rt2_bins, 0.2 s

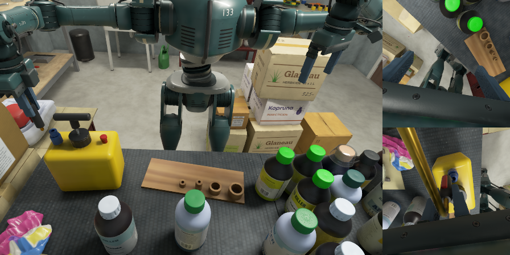R 415 -484 340, 0 0 -100, -100 -7 0, 21. L 327 307 438, 1 0 -100, 52 -85 0, 110. Base. Camera 908 -79 731, -75 5 -66, 1 100 6

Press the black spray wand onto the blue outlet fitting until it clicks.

0 123 133 126 129 128 127 255 128 128 128 128 128 128 0 128 128 128
